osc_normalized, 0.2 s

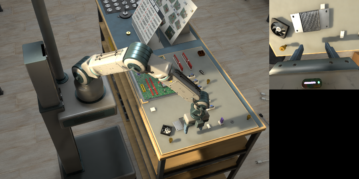R 492 -363 64, 0 0 -100, 100 -3 0, 69. Base. Camera -25 -1017 1257, 20 63 -75, 95 -32 -1

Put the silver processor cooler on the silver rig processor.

[0.000, 0.127, 0.061, 0.001, 0.001, 0.028, -0.25, 0.000, 0.000, 0.000]
